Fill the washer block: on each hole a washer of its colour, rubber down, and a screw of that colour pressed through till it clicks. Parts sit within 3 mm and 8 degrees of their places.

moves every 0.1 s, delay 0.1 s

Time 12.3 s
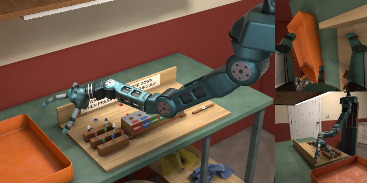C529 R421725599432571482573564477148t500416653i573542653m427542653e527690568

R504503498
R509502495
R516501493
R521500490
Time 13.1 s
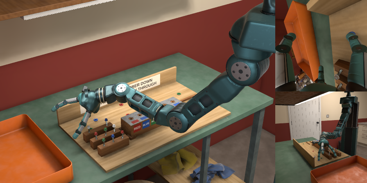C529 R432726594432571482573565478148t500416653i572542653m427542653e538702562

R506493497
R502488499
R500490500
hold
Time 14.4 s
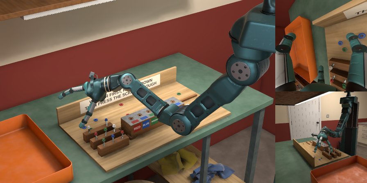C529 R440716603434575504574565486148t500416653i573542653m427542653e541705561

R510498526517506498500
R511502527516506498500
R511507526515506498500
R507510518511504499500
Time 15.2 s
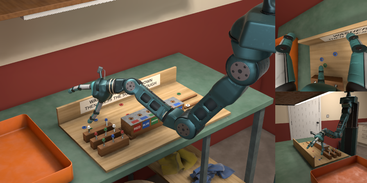C529 R447719620440571538576565498148t500416653i573542653m427542653e545707559

hold
hold
hold
hold
R499508501
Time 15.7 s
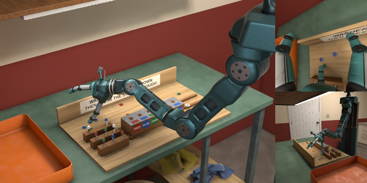C529 R447719620441570539576565499148t500416653i573542653m427542653e545708559

R499515501
R500516501
R500512500
R500509500
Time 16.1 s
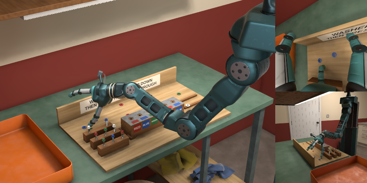C529 R447724621441571539576565499148t500416653i573542653m427542653e546708558

R500506500
R503503502
R507502505
R513501509
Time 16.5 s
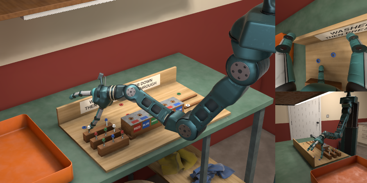C529 R447726621440570539576565499148t500416653i573542653m427542653e546708558

R518501513
R522500516
R524500517
R523500516
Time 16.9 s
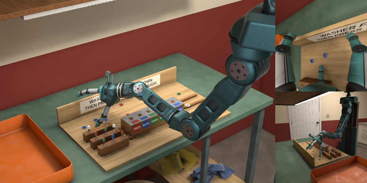C529 R455726626440571538576565499148t500416653i573542653m427542653e550709559

R520500514m499501500
R515501511
R510499508
R505494504
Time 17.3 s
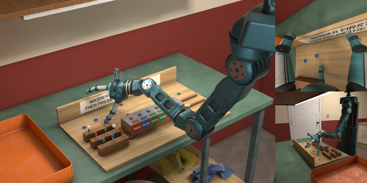C529 R463726631440571538576565499148t500416653i573542653m427542653e554710561

R501488502
R499490500
Rm501500500
hold
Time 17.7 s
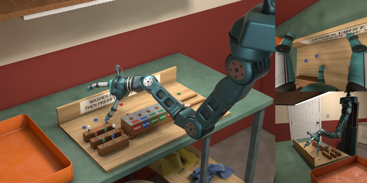C529 R464723632441571539576565499148t500416653i573542653m426543653e554710562

R500500500
R500498501
R501490505501499500500
R503481511503498501500
R508479524505497502500
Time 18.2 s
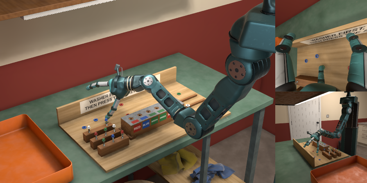C529 R464721633440570539576565500148t500416653i573542653m427542653e554710563

R512481538508497502500
R514488547510496502500
R514494549510495503500
R513500544509496503500
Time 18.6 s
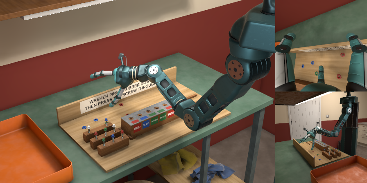C529 R468714644437565542575566508148t500416653i573542653m427542653e554705571

R511503537507498502500
R508506525505499501500
R505506515503499500500
R502504507
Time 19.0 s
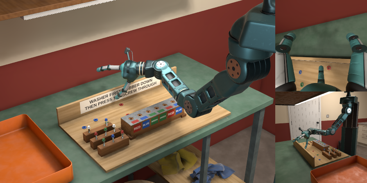C529 R473714662433558546572567520148t500416653i573542653m427542653e555699581

R501501502
hold
hold
R505507499
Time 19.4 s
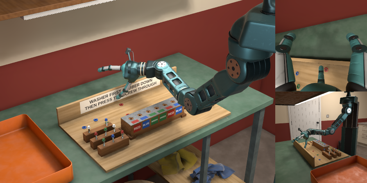C529 R474715665433557547572566522148t500416653i573542653m427542653e555698583

R510514499
R509516499
R504514500
R501510500
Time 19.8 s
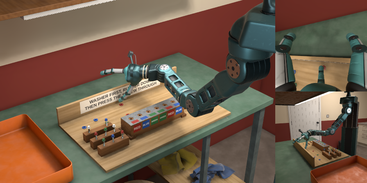C529 R477720664433557547572566522148t500416653i573542653m427542653e557700582

R500506500
R502503497
R505502493
R508501488m498501499
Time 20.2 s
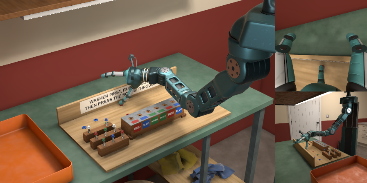C529 R477723664433557547572566522148t500416653i573542653m429541653e557700581

R509501485
R508500487m497502498
R506499490m496502498
R503493495m496503498
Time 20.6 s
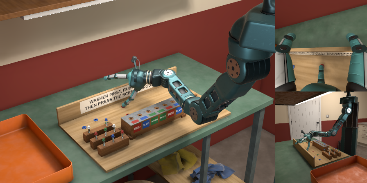C529 R481723659433558547572566521148t500416653i573542653m429541653e560705576

R501488498
R500490500m499500500
R500496500m501499501
hold
